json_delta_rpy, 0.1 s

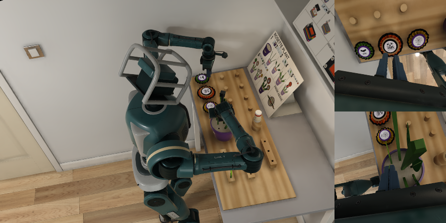R 332 163 195, 3 56 -83, 100 -6 0, 0. L 352 452 200, 0 0 -100, -43 -90 0, 13. Base. Camera 49 -960 1609, 2 65 -76, 98 -15 -10

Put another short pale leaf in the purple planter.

{"right": {"position": {"x": 0.0, "y": 0.0, "z": -2.2}}}
